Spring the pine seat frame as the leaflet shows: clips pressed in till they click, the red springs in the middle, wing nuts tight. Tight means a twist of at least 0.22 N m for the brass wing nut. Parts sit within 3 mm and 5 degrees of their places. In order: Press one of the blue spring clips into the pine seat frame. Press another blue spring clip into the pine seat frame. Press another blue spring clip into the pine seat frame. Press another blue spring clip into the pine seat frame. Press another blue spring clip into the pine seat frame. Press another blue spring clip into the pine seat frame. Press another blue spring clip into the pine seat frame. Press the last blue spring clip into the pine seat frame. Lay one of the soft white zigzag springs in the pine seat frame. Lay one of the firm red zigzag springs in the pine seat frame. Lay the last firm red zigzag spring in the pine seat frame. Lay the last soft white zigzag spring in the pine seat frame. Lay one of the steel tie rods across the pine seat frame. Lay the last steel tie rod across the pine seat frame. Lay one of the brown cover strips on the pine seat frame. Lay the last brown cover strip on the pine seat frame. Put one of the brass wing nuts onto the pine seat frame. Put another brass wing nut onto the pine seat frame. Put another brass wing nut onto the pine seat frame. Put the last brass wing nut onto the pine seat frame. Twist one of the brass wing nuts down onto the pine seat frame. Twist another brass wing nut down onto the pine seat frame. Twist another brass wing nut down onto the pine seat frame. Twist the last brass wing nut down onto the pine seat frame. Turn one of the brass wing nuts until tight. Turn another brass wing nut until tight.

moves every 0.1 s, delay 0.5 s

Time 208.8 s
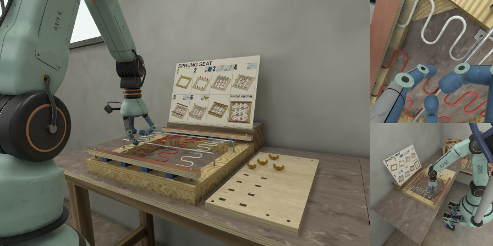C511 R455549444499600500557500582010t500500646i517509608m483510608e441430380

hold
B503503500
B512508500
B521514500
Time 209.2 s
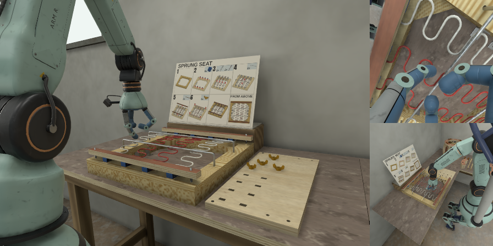C511 R455546444499600500557501582010t500500646i517509608m483510608e441429378

B523514500
B515509500
hold
hold
R500499499
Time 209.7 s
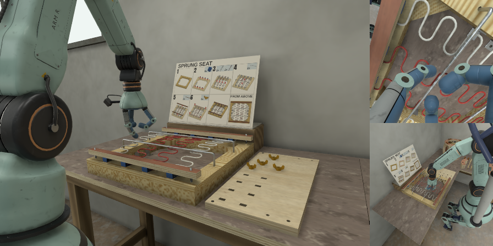C511 R455546449499600500557500582010t500500646i517509608m483510608e441429383

hold
hold
hold
hold
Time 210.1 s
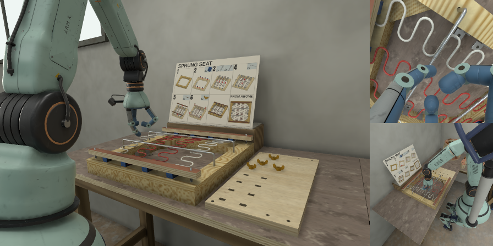C511 R455546454499600500557501582010t500500646i517509608m483510608e441429388

Rt500493503i501501507m499501506
Rt500470508i511507525m489506525
Rt500444507i533519538m466519538
Rt500436500i549528531m451528531
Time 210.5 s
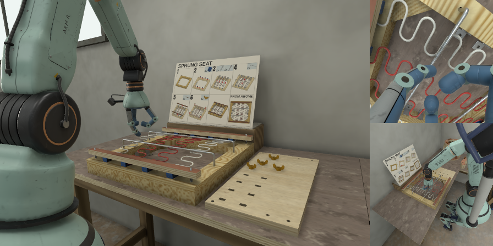C511 R456546454499600500557501582010t500500646i517509608m483510608e441429388

Rt500447493i544525515m456525515
Rt500468492
Ri510506498m490506498
hold
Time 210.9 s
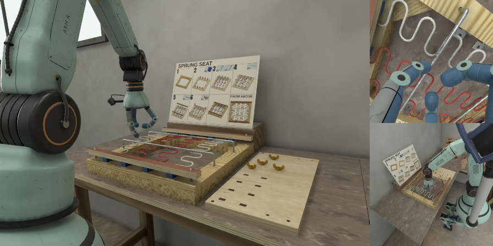C511 R456546454499600500557501582044t500473654i527516632m473516632e441429388

Rt500501499i499499499m501499499
R504500500t500513500i490494500m510494500
R510500499i489494500m510494500
R516500498t500511500i490494500m510494500
